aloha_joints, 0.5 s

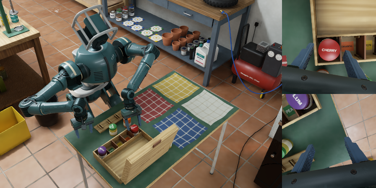R joints 86 77 -72 116 -85 103 -129, 376 -354 138, -1 0 -100, -20 -98 0, 66. L joints 115 -3 -120 88 -81 55 -108, 482 -83 81, 33 -9 -94, -26 -96 0, 66. Torso joints 265. Base. Camera 1367 -840 1333, -56 51 -65, 68 73 0
[2.016, -0.053, -2.097, 1.532, -1.418, 0.959, -1.880, 0.60, 1.495, 1.340, -1.263, 2.028, -1.476, 1.791, -2.245, 0.60, 0.265, 0.000, 0.000, 0.000]

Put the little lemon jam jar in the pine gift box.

[2.043, 0.013, -2.048, 1.484, -1.366, 1.018, -2.004, 0.60, 1.495, 1.340, -1.263, 2.027, -1.476, 1.791, -2.245, 0.60, 0.265, 0.000, 0.000, 0.000]
